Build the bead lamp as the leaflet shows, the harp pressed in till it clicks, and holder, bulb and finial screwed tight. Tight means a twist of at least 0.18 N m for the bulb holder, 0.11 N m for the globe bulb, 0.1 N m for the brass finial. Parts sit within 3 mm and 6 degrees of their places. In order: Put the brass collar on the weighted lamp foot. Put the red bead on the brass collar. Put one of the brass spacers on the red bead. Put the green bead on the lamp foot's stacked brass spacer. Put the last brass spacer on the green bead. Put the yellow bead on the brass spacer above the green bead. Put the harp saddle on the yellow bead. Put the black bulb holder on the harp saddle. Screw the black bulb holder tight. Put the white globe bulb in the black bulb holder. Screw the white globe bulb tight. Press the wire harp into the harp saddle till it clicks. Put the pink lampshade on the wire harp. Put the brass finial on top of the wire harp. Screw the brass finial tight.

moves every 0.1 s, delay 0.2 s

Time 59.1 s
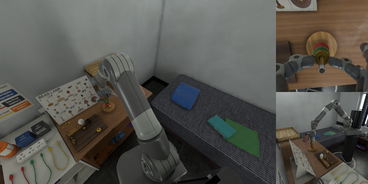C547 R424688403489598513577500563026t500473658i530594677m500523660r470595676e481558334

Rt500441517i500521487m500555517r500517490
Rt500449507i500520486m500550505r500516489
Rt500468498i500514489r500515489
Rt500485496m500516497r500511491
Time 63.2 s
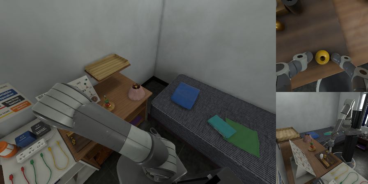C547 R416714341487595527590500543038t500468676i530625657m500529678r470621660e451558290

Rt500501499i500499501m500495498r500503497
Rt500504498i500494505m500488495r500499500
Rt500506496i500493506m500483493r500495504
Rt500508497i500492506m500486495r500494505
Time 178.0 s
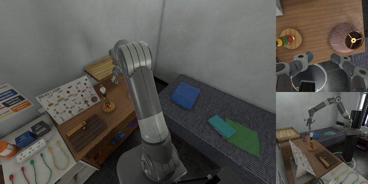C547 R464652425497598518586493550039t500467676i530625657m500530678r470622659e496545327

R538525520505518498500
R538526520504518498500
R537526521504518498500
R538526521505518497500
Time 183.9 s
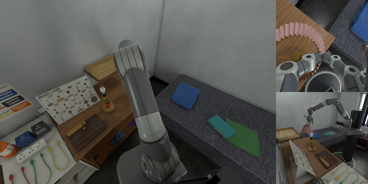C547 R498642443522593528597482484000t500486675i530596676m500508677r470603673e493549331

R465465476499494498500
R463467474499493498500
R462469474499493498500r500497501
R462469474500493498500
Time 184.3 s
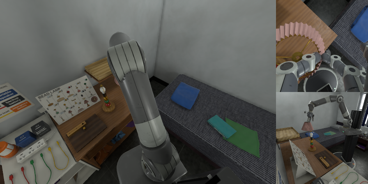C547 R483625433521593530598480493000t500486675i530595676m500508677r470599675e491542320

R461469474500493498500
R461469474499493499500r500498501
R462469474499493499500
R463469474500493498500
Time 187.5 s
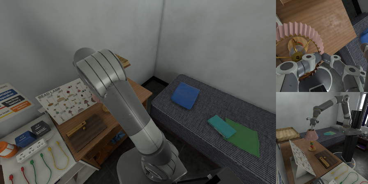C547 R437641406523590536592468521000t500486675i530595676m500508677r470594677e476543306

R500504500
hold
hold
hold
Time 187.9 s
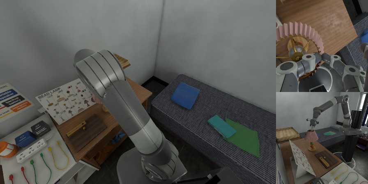C547 R437643405523590536592468521000t500486675i530595676m500508677r470594677e475544306

Rt500506498m500491497
Rt500501500m500499500
Rt500498500m500501500
Rt500497499m500502499
Rt500498499m500502499
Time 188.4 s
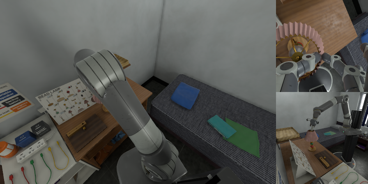C547 R437643406523590536592468521001t500485675i530595676m500509678r470594677e475543306

hold
R499496500t500499500
R496488499
R495477499
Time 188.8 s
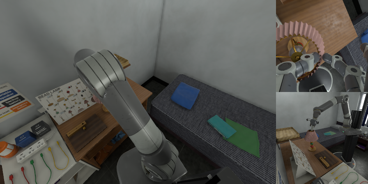C547 R437643405523591536593469521005t500483674i530595676m500511677r470594677e475543306

R495468498
R495465497500499500500t500500501i500510495m500503501r500510495
R495468496499499500500t500501501i500517491m500504501r500517491
R491479490498497501500i500517490r500523486
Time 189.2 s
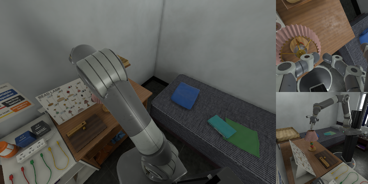C547 R435632405522590536593469521005t500482675i530595676m500511677r470595677e477542305

R484495480496494502500t500500501i500516489
R476507471495491503500i500513490r500511492
R471511465494489503500i500510493r500506494
R469512463493488503500i500506495r500505496
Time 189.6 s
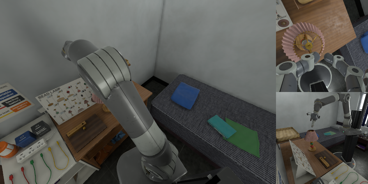C547 R429625398518592534592472529009t500483676i530616664m500515678r470618663e479540302

R468513462492488503500r500505496
R468513462491488503500i500501499
R468513462491488503500i500501499
R468513462492488502500
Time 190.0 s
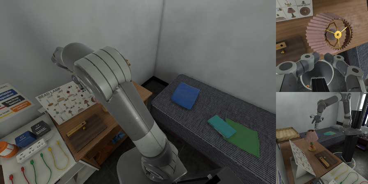C547 R415631382508596526585480548009t500482676i530623658m500515678r470622659e480538299

R469514462492487502500r500501499
R469517463492487502500
R470521465492488501500
R471527468492489500500
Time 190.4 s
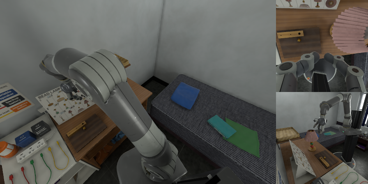C547 R401637365502599515575489565009t500482676i530624657m500515678r470624657e477540299

R474533471493490500500
R479539476494491501500
R484544480495493501500
R489548486497495500500e484517512
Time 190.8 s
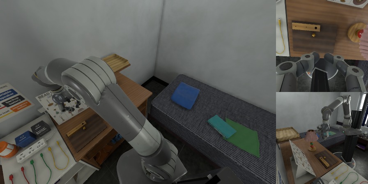C547 R389650350500600505563496578009t500482676i530624657m500515678r470625657e470545300

R492550491498497500500e484518512
R496551496499499501500
R499552499
R500552500500500501500
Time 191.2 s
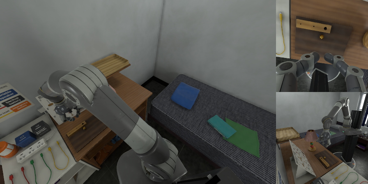C547 R384671345501600500557499582009t500482676i530624657m500515678r470625657e461553305

R501550501
R501543501
R501532500
R501520500
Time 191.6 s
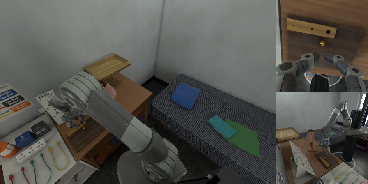C547 R384694344501600499557500582009t500482676i530624657m500515678r470625657e454563309

hold
hold
R500499501
hold
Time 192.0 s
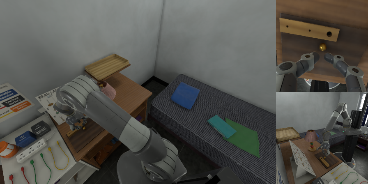C547 R384701344500600500557500582009t500482676i530624657m500515678r470625657e451568311

R500506501500501500500t500492500m500508500
R500516501500504500500t500488500m500513500
R499522502500505500500m500511500
R499523502500504500500
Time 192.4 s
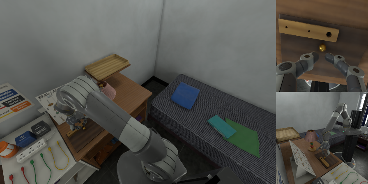C547 R384703345500600500559500581016t500479676i530624657m500519678r470625657e450568311

R500519502500503500500
R501514500
R500508500
hold
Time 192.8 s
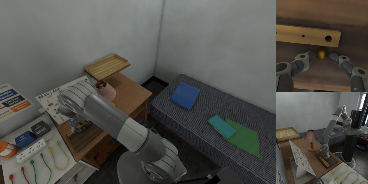C547 R384712345500600499563500577033t500471676i530624657m500527678r470625657e447574312

R500500500
R500500500
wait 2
Rt500505500m500496500
Rt500506500m500495500
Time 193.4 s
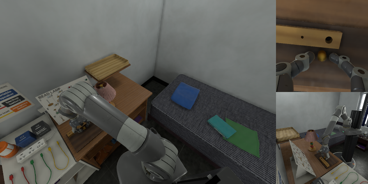C547 R383714345500600500563500578033t500470676i530624657m500527678r470625657e446576312

Rm500495500
Rt500506500m500495500
Rt500506500m500495500
Rt500506500m500495500
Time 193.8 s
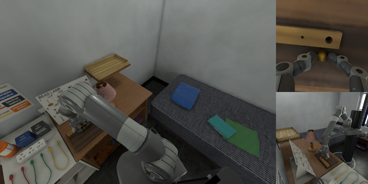C547 R383714345500600500563500578023t500476676i530624657m500523678r470625657e446576312

Rt500503499m500495499
Rt500510496i500496504m500484494r500496504
Rt500516493i500493506m500474488r500493506
Rt500518492i500493506m500471486r500493506
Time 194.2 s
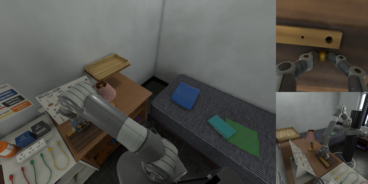C547 R383714345500600500563500578018t500479676i530624657m500520679r470625657e446576312

R500497500t500519492i500492506m500470486r500492506
R500487500i500492506r500492506
R500475500i500492506r500492506
R500462500i500492505r500492505
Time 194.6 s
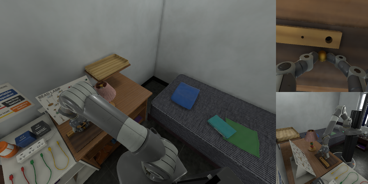C547 R383713345500600500563500577015t500480676i530615664m500519678r470616665e446576312

R501453500i500492505r500492505
R501448500i500492505r500493504
R500446500500499500500i500492505r500493504
R501446502500498500500e520476495
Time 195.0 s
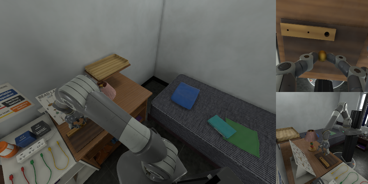C547 R383695345500600500563500577015t500480676i530606671m500519678r470606671e451566309

R503447505500495499500
R506449509500490499500i500499500r500497501
R508451513500486499500
R510458515499484499500r500497501
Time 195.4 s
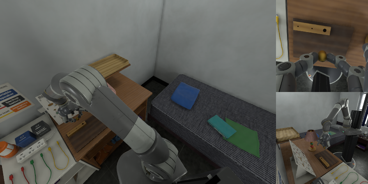C547 R384672347499600500558500581015t500480676i530599675m500519678r470600674e460555306

R511466516499482499500i500498501r500496501
R511473517500482500500
R511478517500482500500
R511482516499482499500
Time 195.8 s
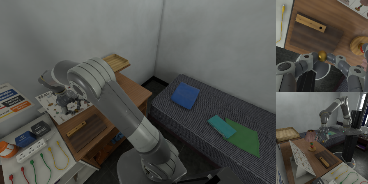C547 R389655353500600500536500593015t500480676i530598675m500519678r470595676e468549307

R511484517500482499500
R511486517500482500500
R511488515500482500500
R511490516500482500500
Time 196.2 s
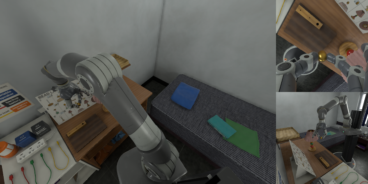C547 R394647360500600500509500600015t500480676i530597676m500519678r470594676e473547310

R510491517500482499500
R511491517500482499500
R511492516500482500500
R511491516500482500500
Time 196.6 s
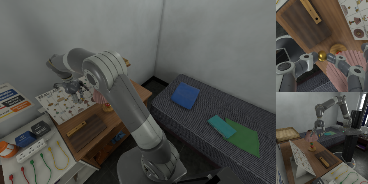C547 R398642368500600500481500598015t500480676i530596676m500519678r470594676e476546313

R511491516500482500500
R511492516500482500500
R511492516500482500500
R511491516500482500500
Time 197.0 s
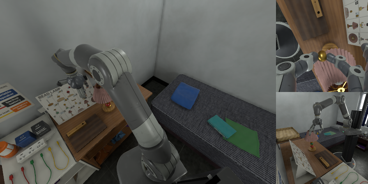C547 R403639375500600500454500589015t500480676i530596676m500519678r470594676e479546316

R511492516500482500500
R511492516500482499500
R511492516500482499500
R511492517500482500500
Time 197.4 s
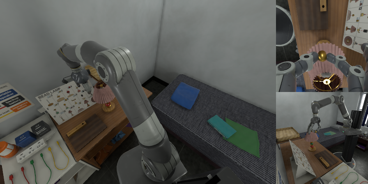C547 R408635382500600500431500572015t500480676i530596676m500519678r470594676e482546319

R511492516500482500500
R511491516500482500500
R510491516500482500500
R511491517500482500500
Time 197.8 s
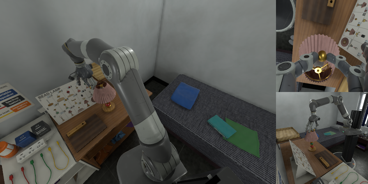C547 R412631389500600500413500550015t500480676i530596676m500519678r470594676e484547323

R511492516500482500500
R511492516500482500500
R511492516500482499500
R510493516500482500500
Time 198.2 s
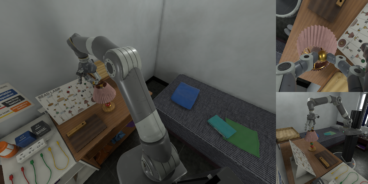C547 R417628396500600500403500524015t500480676i530596676m500519678r470594676e487548326

R510494516500483500500
R510500514500484500500
R509507513500486500500
R506514509501491500500
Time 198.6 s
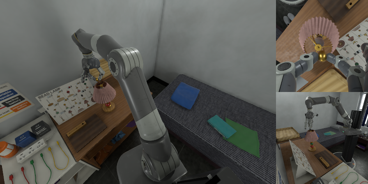C547 R422625403500600500400500497015t500480676i530596676m500519678r470594676e488551330

R503517505501495500500
R501511501
R500504500
R500500500500500500500
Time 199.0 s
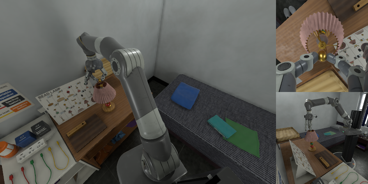C547 R424631407500600500401500484015t500480676i530596676m500519678r470594676e490552333

hold
hold
R502502495501500501500t500521491i500499500m500466483r500501500
R503504491501500503500t500524489m500463480
R502505491i500499500m500462480
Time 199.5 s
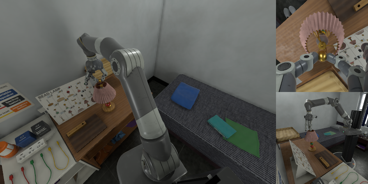C547 R424631406500600500401500484015t500480676i530596676m500519678r470594676e490553333

R501507495501500501500i500499500
R500508499m500462479
R501507499
R501507500
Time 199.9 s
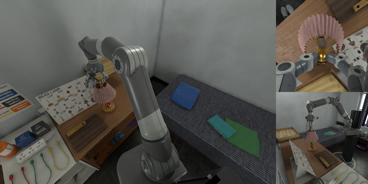C547 R425635403497600502401498484015t500481675i530594676m500519678r470595676e493549331

R500507500
R500504501499500499500
R500500501498500497500
R500499501
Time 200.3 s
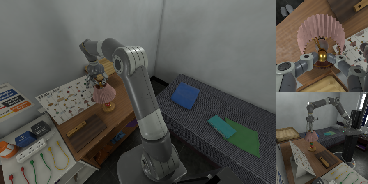C547 R425637403497600501401498484015t500480675i530594676m500519678r470595676e493550331

hold
hold
R500499501500522500500
R500499501500544500500
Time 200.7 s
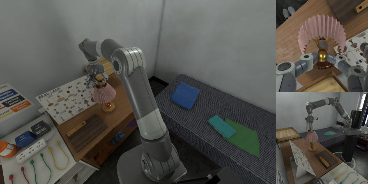C547 R425637404500600500401500484015t500480676i530594676m500519677r470595676e491551332

R500499500500551499500
R501499500500551499500
R501499501500551500500
R501499501500551500500
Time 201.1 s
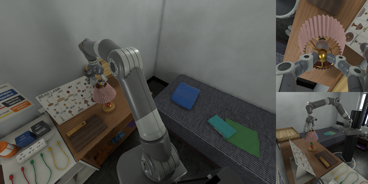C547 R425637404500600500411500545015t500480676i530594676m500519677r470595676e489551331

R501499500500551500500
R500500500500551500500e495499496
R500500500500551500500
R501499501500551500500
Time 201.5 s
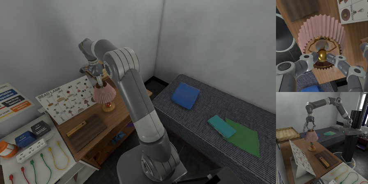C547 R425637404500600500469500595015t500480676i530594676m500519677r470595676e485550328

R501499501500552500500
R501499500500552500500
R501500500500551500500
R501500500500551500500
